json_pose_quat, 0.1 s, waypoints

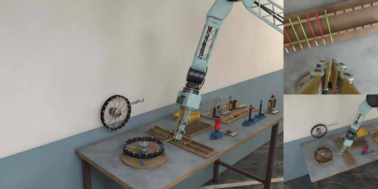R 785 -126 87, 25 27 -93, -50 86 12, 5. Base. Camera 802 1319 733, 12 -95 -28, -99 -12 0
{"arm": {"position": [0.785, -0.126, 0.087], "rotation": [0.157, -0.244, 0.951, 0.104], "gripper": 0.005}, "base": [0.000, 0.000, 0.000]}

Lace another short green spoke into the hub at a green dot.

{"arm": {"position": [0.809, -0.111, 0.083], "rotation": [0.158, -0.249, 0.950, 0.104], "gripper": 0.000}, "base": [0.000, 0.000, 0.001]}
